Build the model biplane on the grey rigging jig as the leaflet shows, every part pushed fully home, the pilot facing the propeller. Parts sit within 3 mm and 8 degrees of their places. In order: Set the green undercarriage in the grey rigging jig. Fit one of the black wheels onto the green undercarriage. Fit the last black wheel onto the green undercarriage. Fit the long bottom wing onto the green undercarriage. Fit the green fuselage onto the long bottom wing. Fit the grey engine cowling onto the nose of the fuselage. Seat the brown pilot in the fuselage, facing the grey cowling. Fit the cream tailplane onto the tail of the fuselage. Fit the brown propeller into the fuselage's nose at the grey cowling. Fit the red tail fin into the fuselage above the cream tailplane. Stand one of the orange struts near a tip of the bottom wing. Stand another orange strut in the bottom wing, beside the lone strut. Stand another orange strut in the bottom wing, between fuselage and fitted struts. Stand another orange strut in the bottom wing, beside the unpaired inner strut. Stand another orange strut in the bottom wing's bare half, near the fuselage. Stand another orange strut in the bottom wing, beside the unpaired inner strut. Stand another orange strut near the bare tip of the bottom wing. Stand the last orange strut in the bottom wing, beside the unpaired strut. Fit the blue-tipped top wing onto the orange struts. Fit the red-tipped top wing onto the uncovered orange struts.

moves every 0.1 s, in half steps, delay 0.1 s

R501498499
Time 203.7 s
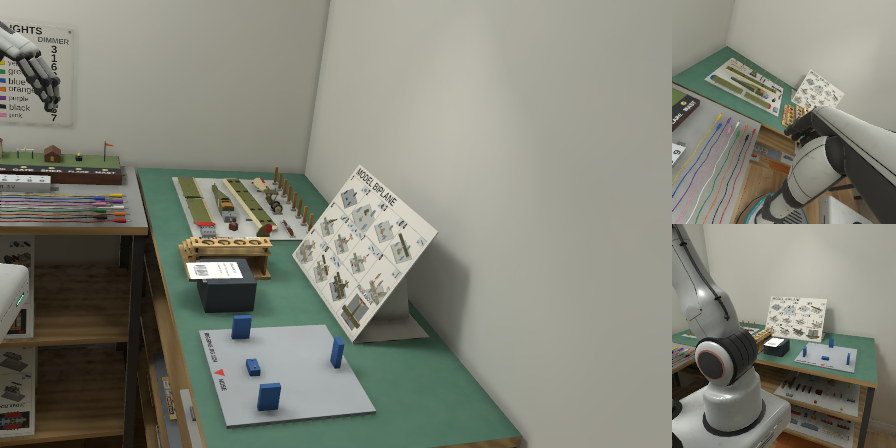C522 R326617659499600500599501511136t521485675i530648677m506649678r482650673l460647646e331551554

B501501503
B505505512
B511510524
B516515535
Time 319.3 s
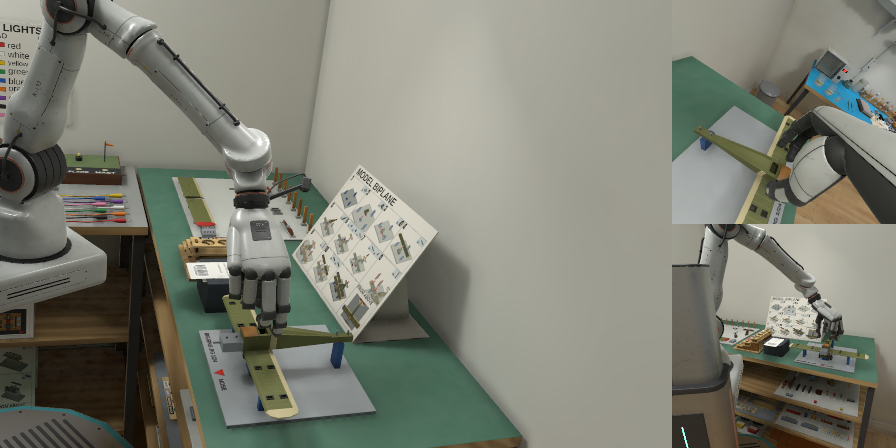C522 R492664533504600509531507405068t521510679i529627681m505572652r486557594l470556585e388546580

Rt501481496i494515495m501497470
Rt500491497m500496488
Rt500497499m500497493
hold
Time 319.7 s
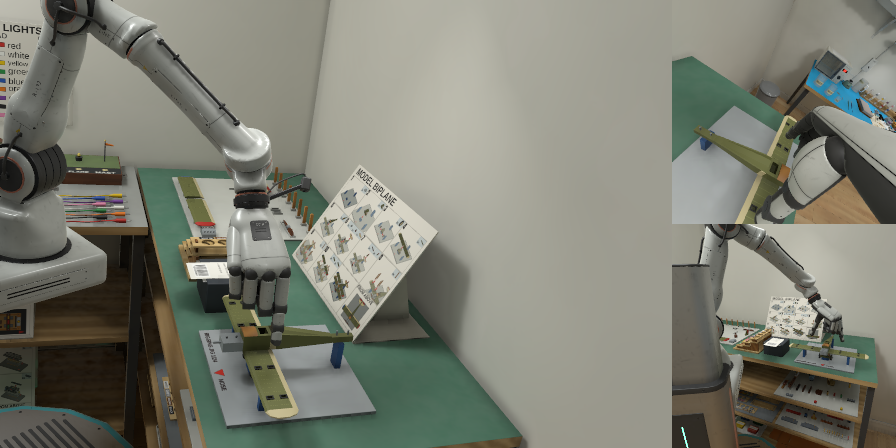C522 R492664533504600509531507405096t522485675i522642678m508562610r486557594l470556585e388546580

hold
R496482510500496500500t500508502i499500500
R490468527500492500500t500514502i499495500
R480474557499482499500t500516501i500491500
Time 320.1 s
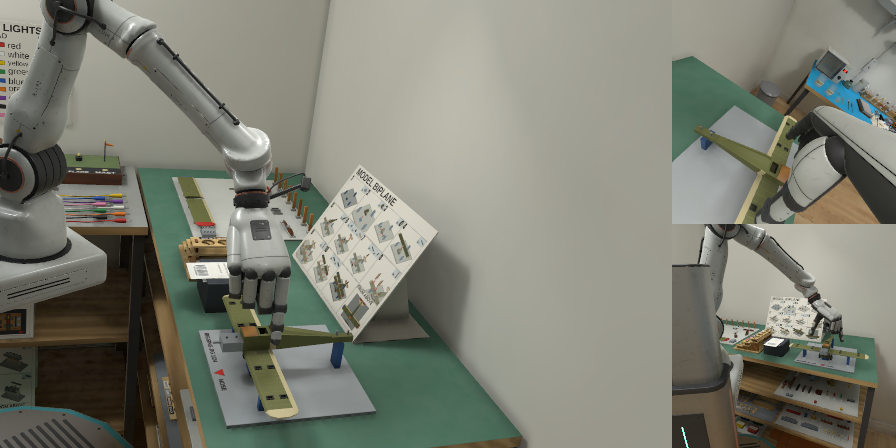C522 R492662534504599509533507406091t522489676i521641679m508561605r486557594l470556585e385545581

R472492585499474499500t500511500i500492499
R467498600499470499500t500510500
R466498602499468501500t500511500i500495499
R467500600500468500500t500511500i500490500
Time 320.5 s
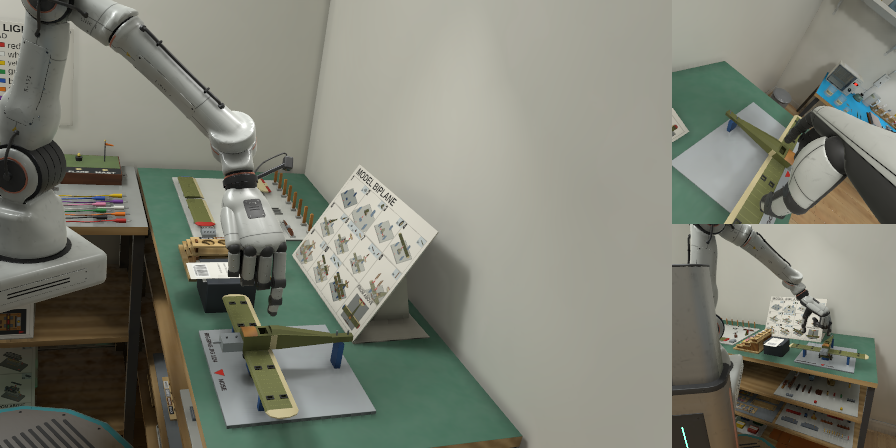C522 R486660552504600508551505414068t522506677i521630678m508561605r486557594l470556585e372543586

R466500602500468500500t500509500i500489500
R466500602501470501500t500509500i500489500
R466500602501468501500t500509500i500489500
R467502603501468501500t500509500i500488500
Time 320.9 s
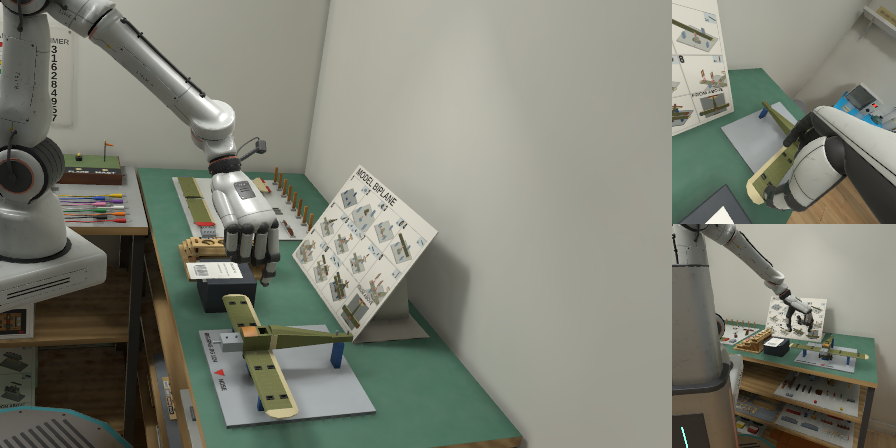C522 R479660574502600506569503428048t522519677i521616678m508561605r486557594l470556585e360542587

R467500603501468501500t500509500i500488500
R466500602503468500500t500509500i500494500
R466500602503468500500t500503500i500494500
R467502603501468501500t500499500i500498500
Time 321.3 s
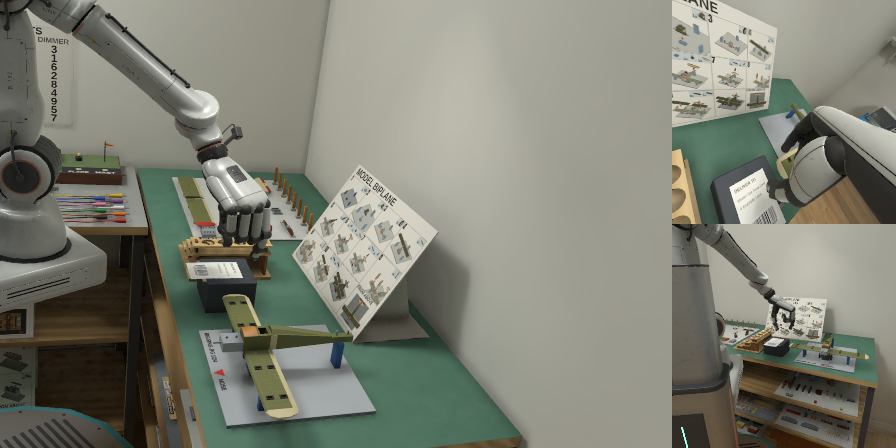C522 R471660596502600505584501446031t522530677i522604678m508561605r486557594l470556585e352543585

R469502602501468501500t500505499i500492499m500501499r500500499l500500499
R466500602501468501500t500503500i500498500m500501501r499500500l500499500
R465500603501468501500t500505499i500495499m500501500r500500499l500500499
R467502600503468503500t500499500i500501500m500500501r500500501l500500501
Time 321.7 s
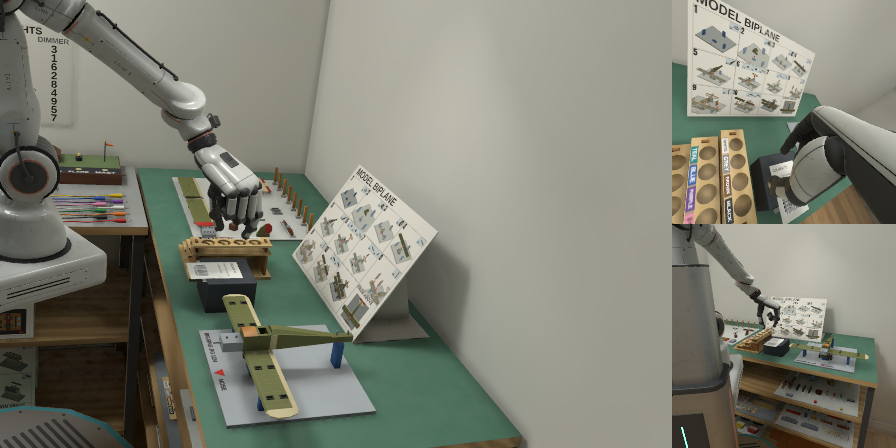C522 R464660618501600503595500468026t522533677i522600678m508562605r486557593l470555584e351543581

R469502602503468503500i499501500
R467500603501468501500
R466500605501468501500
R466500602501468501500
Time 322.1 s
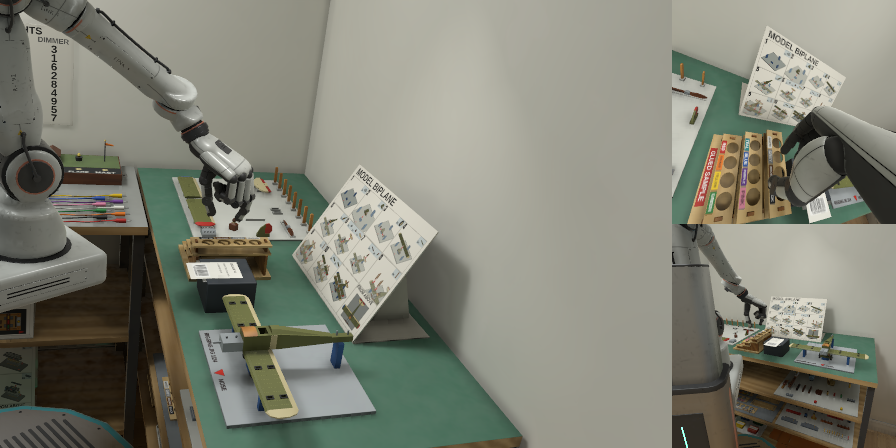C522 R456660640501600502600500491027t522532676i521600678m509562605r486557594l470555585e355543581

R466500602501468501500
R467500600501468501500
R469504602501468501500
R470518592501470501500
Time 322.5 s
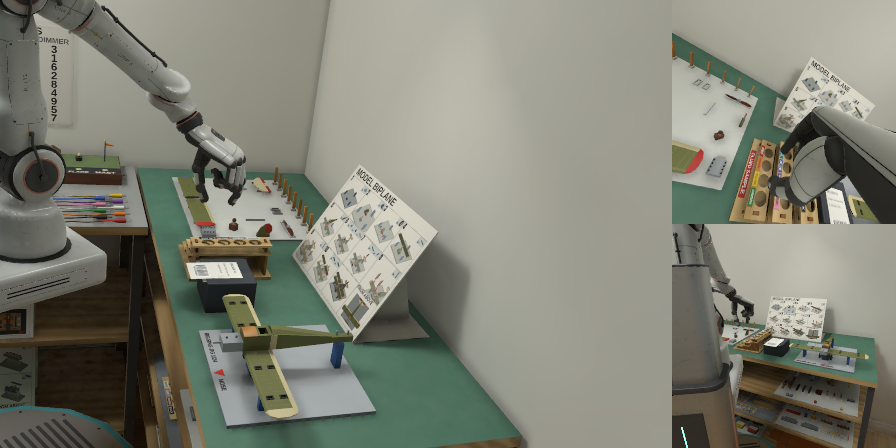C522 R449660662500600500599500514027t522532676i521600678m509562605r486557594l470555585e361542586

R474532579501476501500
R479548561504482501500
R486558540504486501500
R493562521
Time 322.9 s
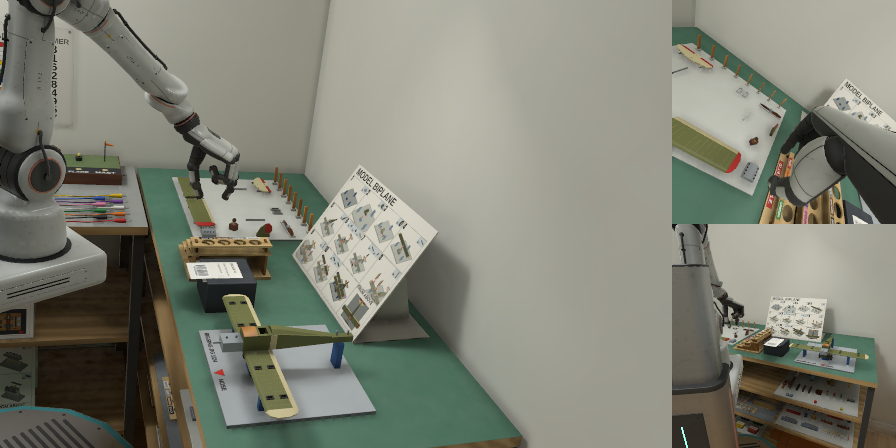C522 R444668678500600500595500530027t522532677i521600678m509562605r486557594l470555585e367543595

R497560511503496500500
R500552503
R499542499
R500524497
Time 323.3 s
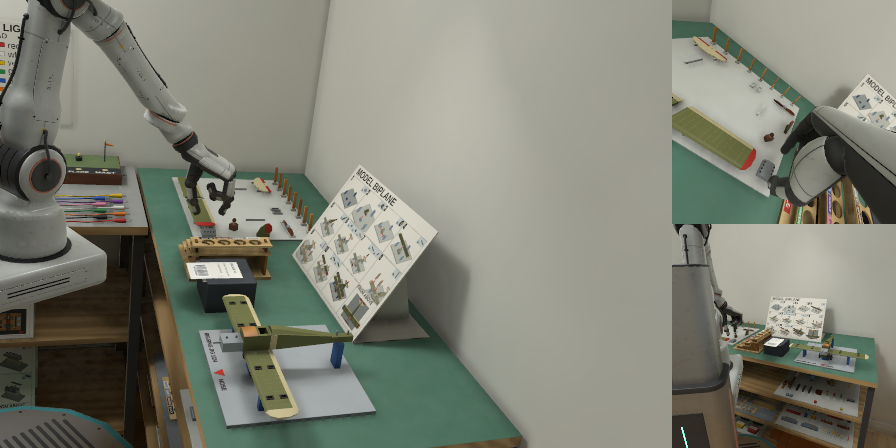C522 R443681680500600500594500533027t522532677i521600678m509562605r486557594l470555585e373544603

hold
hold
hold
hold
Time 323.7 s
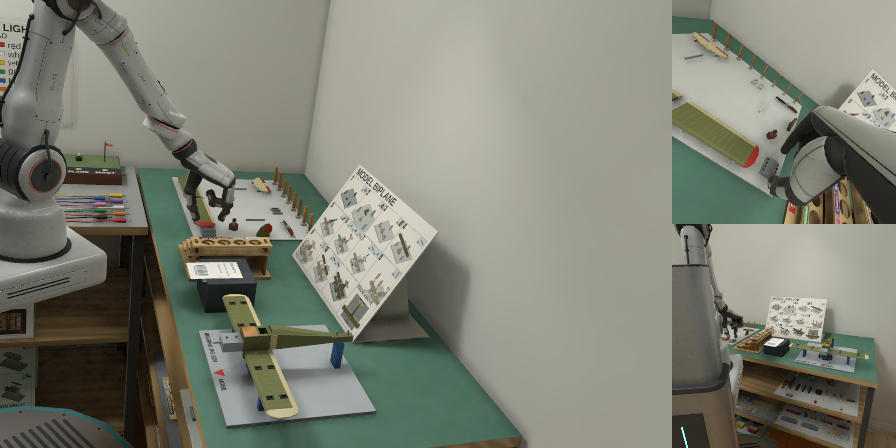C522 R443682680500600501594500533027t522532677i521600678m509562605r486557594l470555585e373544604

hold
R500498497
R501498496
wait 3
R501512501499502501500
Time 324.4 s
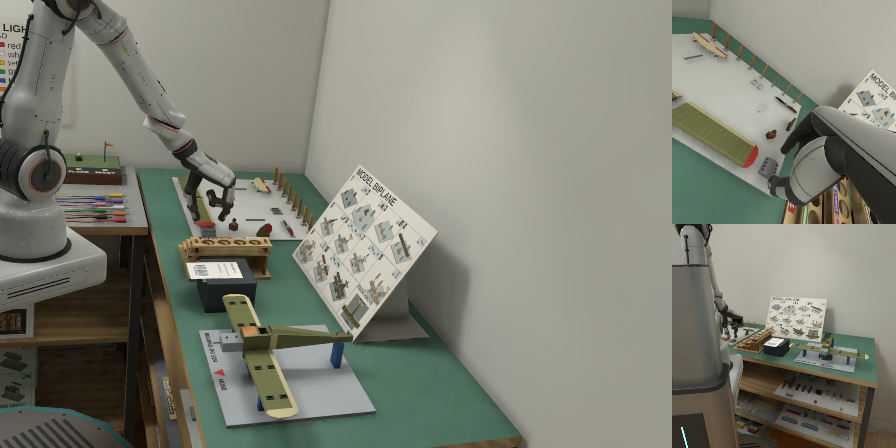C522 R443682680500600501594500533027t522532677i521600678m509562605r486557594l470555585e373544604

R501526504
R501534504
R500532500
R499526499
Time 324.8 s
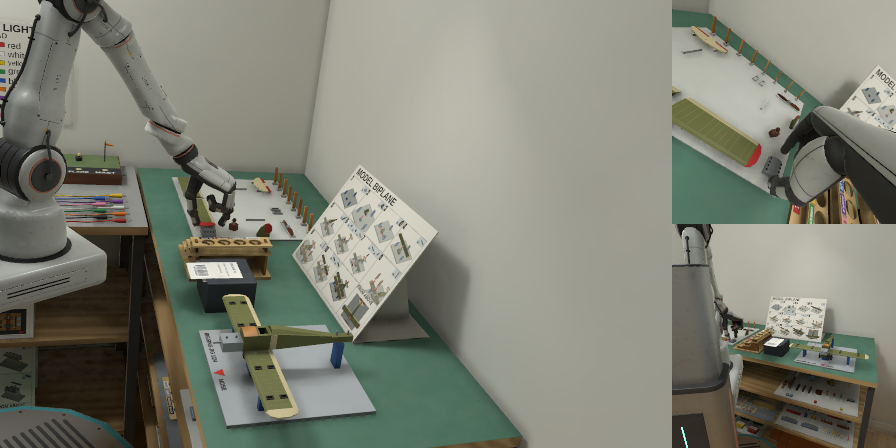C522 R444688681499600500595501532027t522532677i521600678m509562605r486557594l470555585e377546609

R499518499
R499508499500500500500
hold
hold
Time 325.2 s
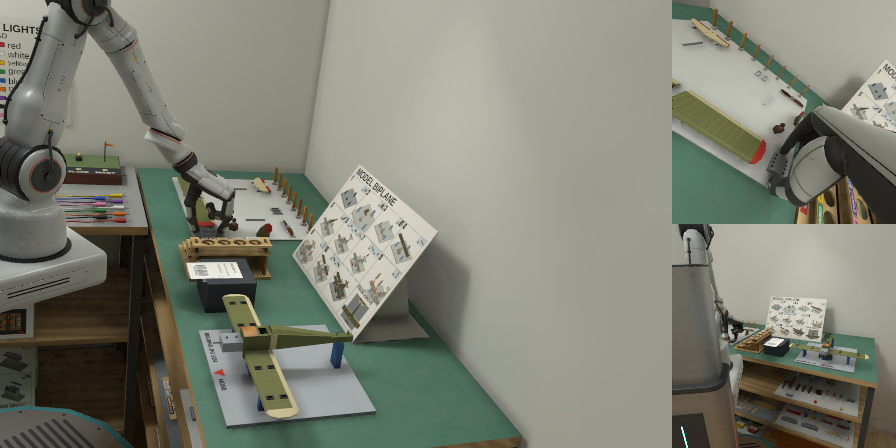C522 R443692680499600500595501532027t522532677i521600678m509562605r486557594l470555585e378547611

Rt500503500i500497500
Rt500505500i500495500
Ri500495500
Rt500504500i500495500
Rt500504500i500495500
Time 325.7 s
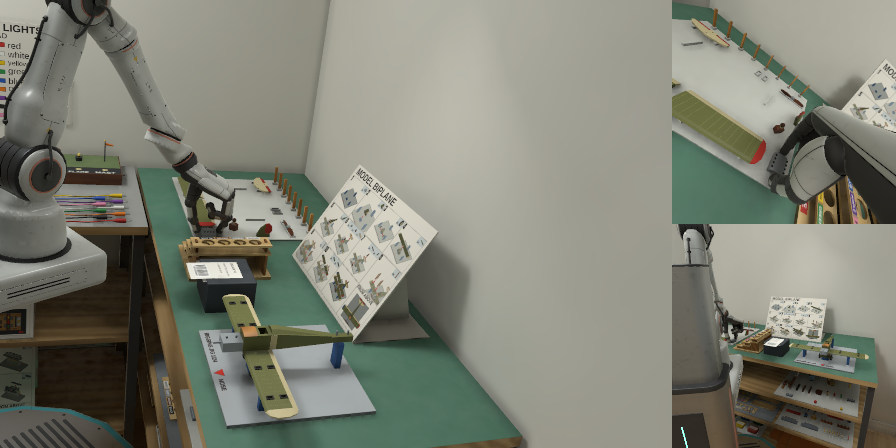C522 R443692680499600500595501532021t522537676i522596678m509562605r486557594l470555585e378547611

Ri500495500
Rt500501499i500497499
Rt500507498i501492497m500500497r500500497l501500497
Rt501513497i502487496m500500495r500500496l501501496
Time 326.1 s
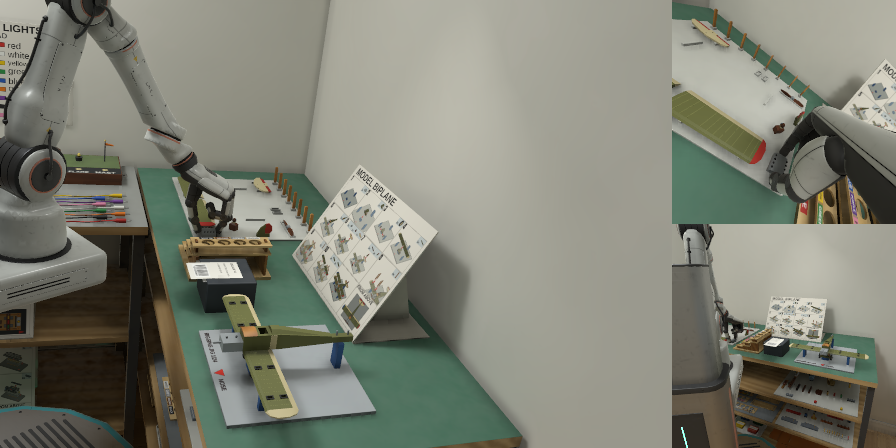C522 R443692680499600500595501532018t522538676i522593678m509562604r486557593l470556584e378547611

Rt501515497i501487497r500500496
Rm500500495r500500496l501501496
Rm500500496r500500496
Rm500500496r500500496l501501497
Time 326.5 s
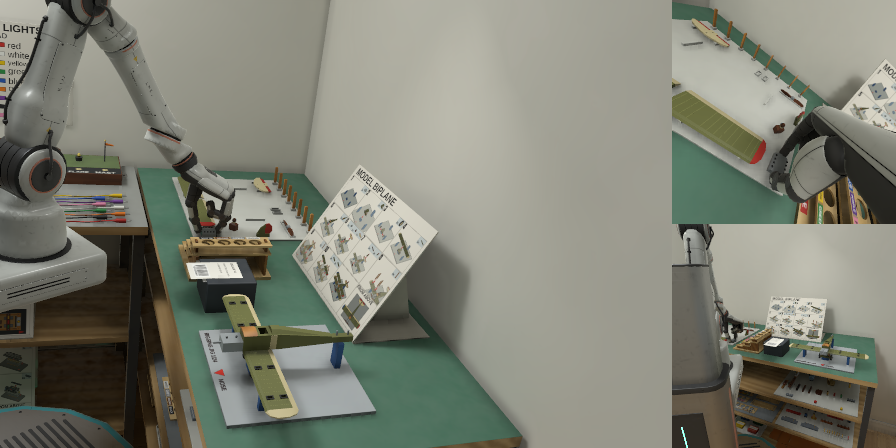C522 R443692680499600500595501532016t522540676i522593678m509562598r486557588l470557579e378547611

Ri502486496m500500496r500501496l500501497
Rm500500496r500501496l500501497
R500496497m500500496r500501496l500501497
R500486497m500501496r499501497l500501497
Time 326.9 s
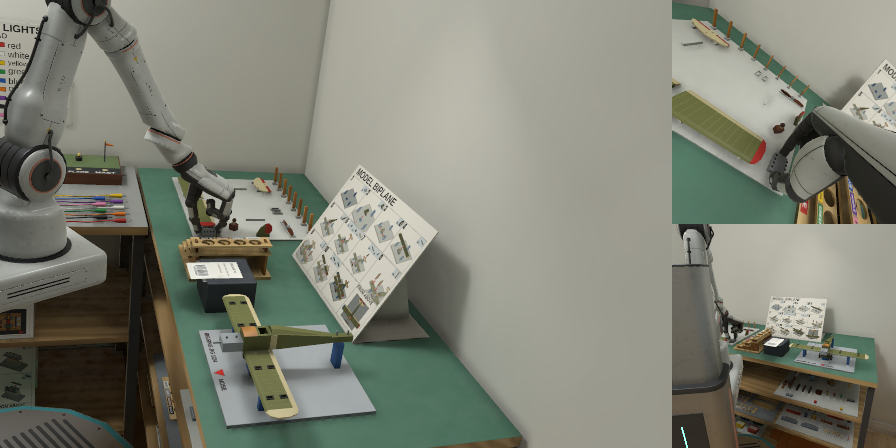C522 R444691680499600500595501532016t522539676i522592678m509562593r486558583l470558575e378547611

R501472499
R500452500m500502498r499502498l500501498
R503438506
R516444533
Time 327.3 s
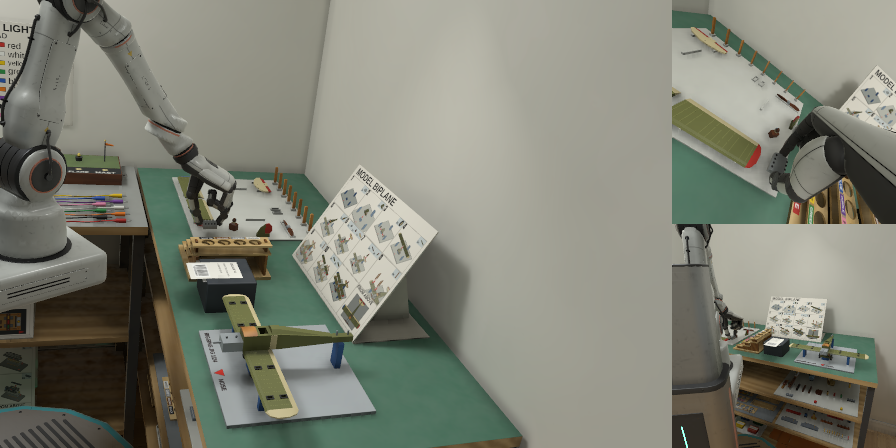C522 R444682681500600500595500532017t522539676i522592678m509564589r486560580l469560572e374545605

R530462561497502503500r500502499
R540480579
R541494583499502504500
R537508576500502503500
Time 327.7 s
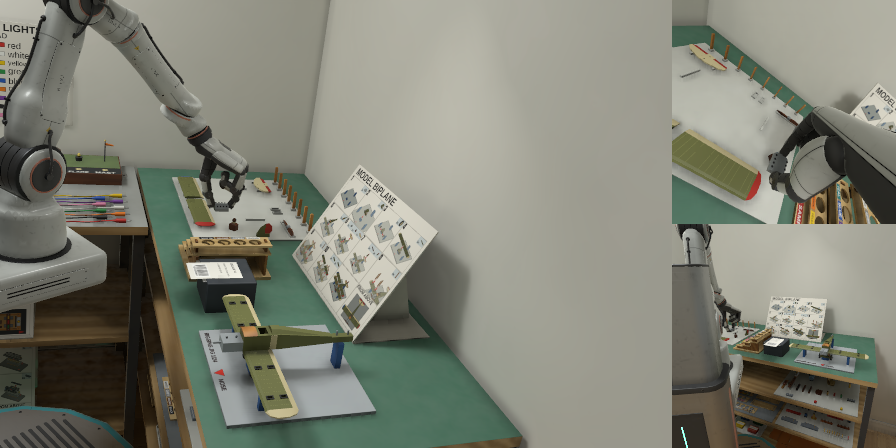C522 R451677697497600498595503531018t522539676i522592678m509564589r486561579l469560572e379548614

R531520565501502501500
R521532541
R510538518
R503534503
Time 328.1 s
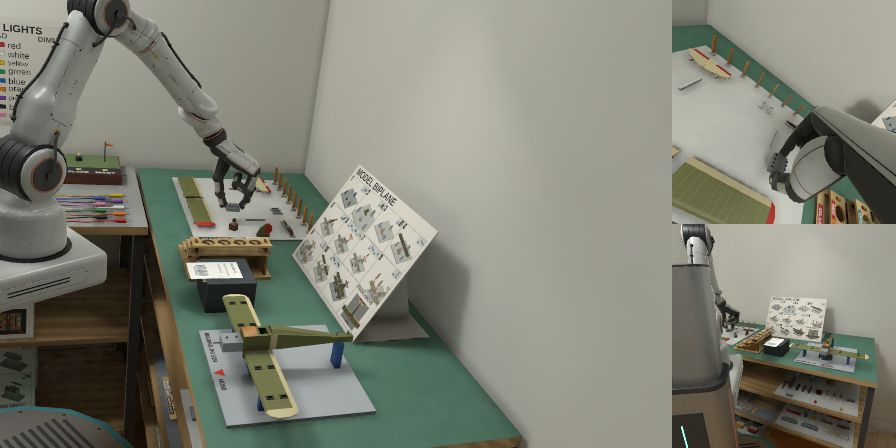C522 R456684707495600498595505530018t522539676i522592678m509564589r486561579l469560572e385554624

R500528497
R499516496
hold
hold
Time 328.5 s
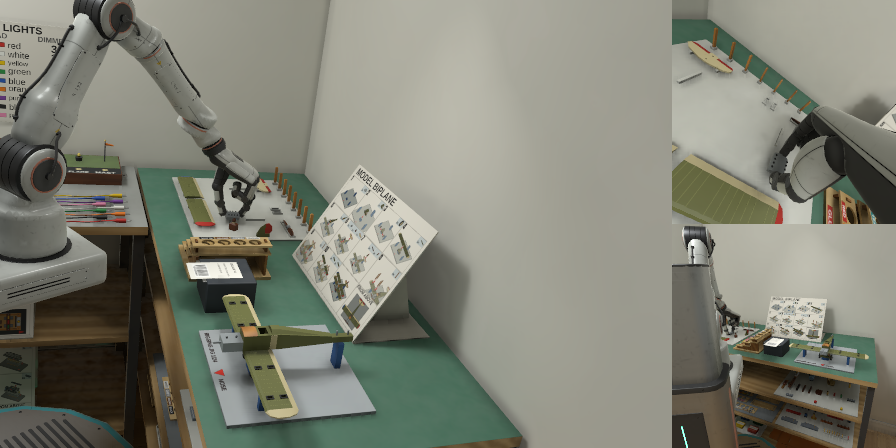C522 R456688707496600499595504530018t522539676i522592678m509564589r486561579l469560572e387555626

hold
R499502499499500499500
R497506500496498496500
R496508501494498494500
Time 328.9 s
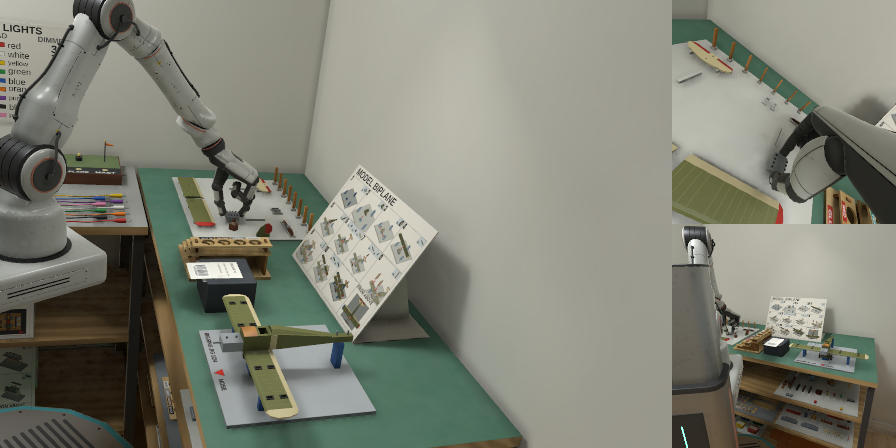C522 R456689707497600497595503530018t522539676i522592678m509564589r486561579l469560572e386555627

R497508500496498496500
R499510499
R499512499499500499500
R499508499
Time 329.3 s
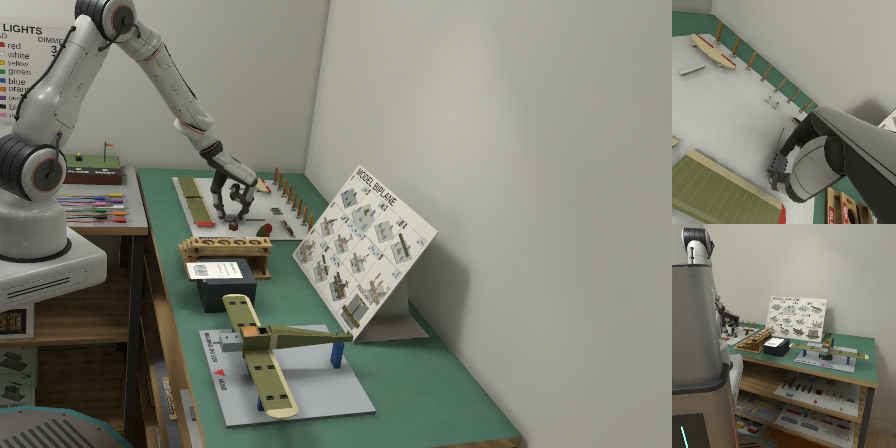C522 R455691707500600495595502531018t522539676i522592678m509564589r486561579l469560572e387557629

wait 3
R500498497
hold
R499498496
hold
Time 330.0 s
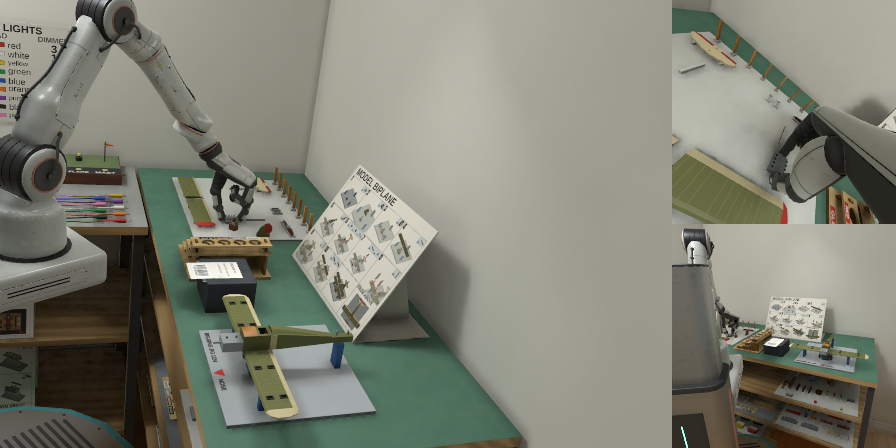C522 R455692707500600495595502531018t522539676i522592678m509564589r486561579l469560572e387557629

hold
hold
Rt500507498i501493498
Rt501500500i500499500
Rt500499500i500501500
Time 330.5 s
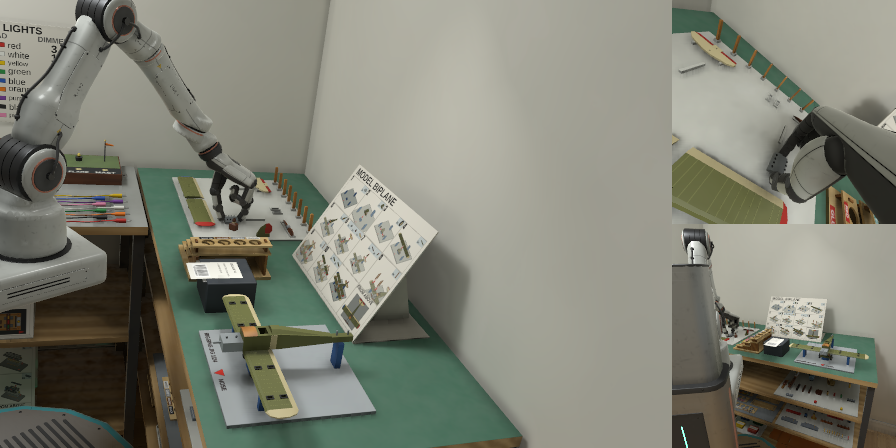C522 R455692707500600495595502531019t522539676i522593678m509564589r486561579l469560572e387557629

Rt500499500i500502500
Rt500498500i500502500
Rt500497500i500502500
Rt500495500i500505500m500498506r500498505l501498504
Rm500499508l500498504
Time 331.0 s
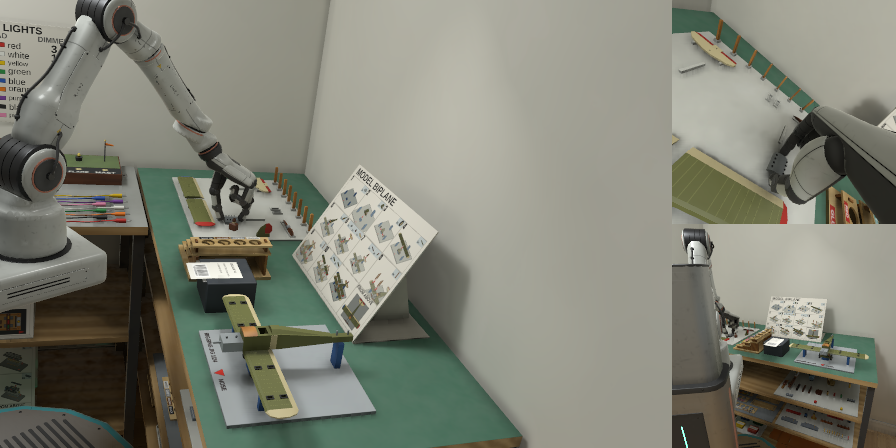C522 R455692707500600495595502531024t522535676i522596678m509564590r486561580l469560572e387557629

Rm500500508r500497509l501497508
Rm500499509r500499506l500499505
Rr500500505l500500504
Rm500499505r500500503l500500502
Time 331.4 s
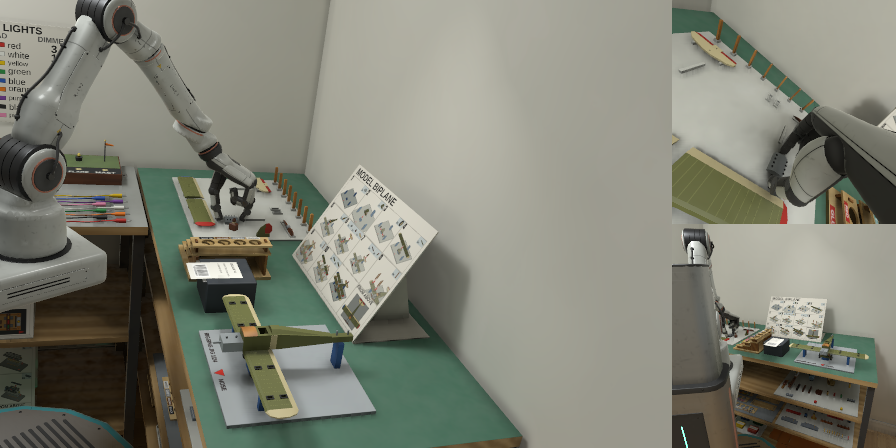C522 R455692707500600495595502531028t522532676i522600678m509562602r486558589l469556580e387557629

Rr500500503l501500502
Rl501500502
Rm500501501r500499502l501500502
R500488497l500499502
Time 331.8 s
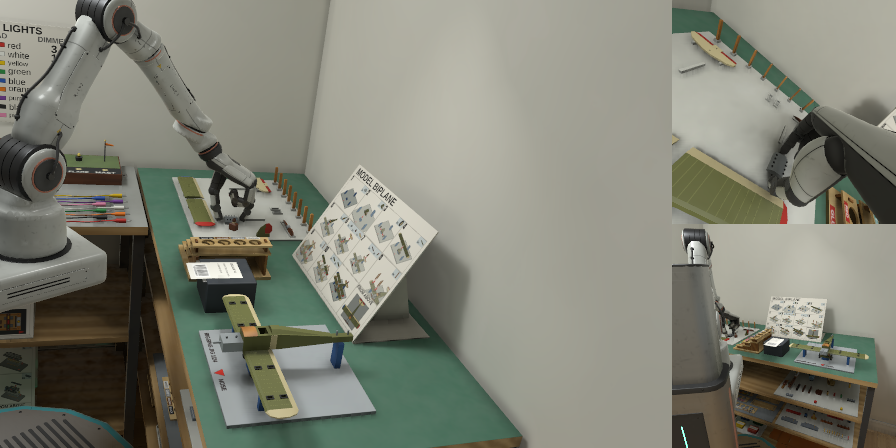C522 R455692707500600495595502531028t522532676i522600678m509561605r486558593l470556583e387557629

R500472497
R501448499499498501500t500505500i500495500
R501426499t500511500i500489500l501500500
R501430499492494503500t500503500i500498500
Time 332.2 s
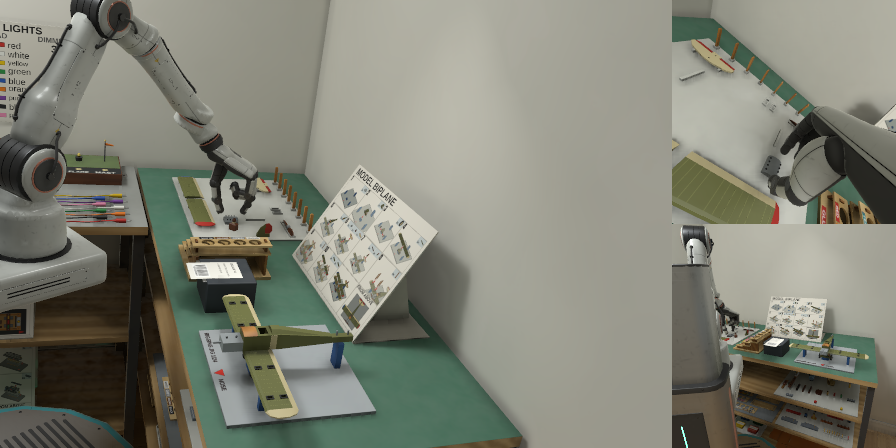C522 R455682707499600494595502532020t522537677i522595678m509562605r486557594l469556584e384553624

R503458497480486508500t500507498i501493498m500500497r500500497l501500498
R504486496473480513500t500502500i500496500m499500500r500500501l500500501
R504496496472478511500i499498501r500500501l500500501
R503500497473478513500t499501501i499499501m500500502
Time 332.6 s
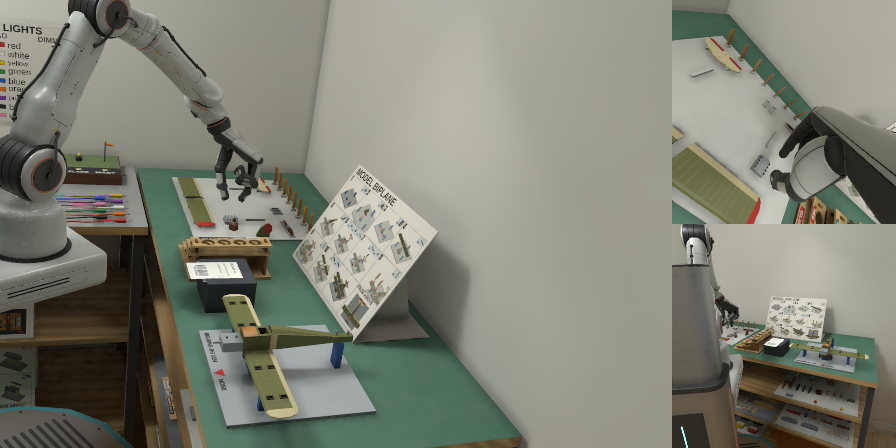C522 R456676706495597476589515543013t522542676i522591678m509562605r486557594l470556585e386555626

R501502499475478514500t500502500i500496499
R503500497475476514500t500509498i501490497m500500497r500501496l500500497
R503500494477474514500t500501500i500501500m499500500r499500500l501500500
R503500494480474514500i499504501m500500501r500500501l500500501
